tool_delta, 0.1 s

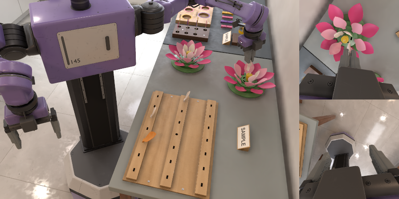R -299 606 463, 0 100 0, -94 0 -35, 94. L 420 680 933, 18 98 7, -91 19 -36, 5. Base. Camera 840, 1 70 71, 100 -1 0

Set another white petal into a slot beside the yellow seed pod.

R501500500 L498504543500499498495 B500500500
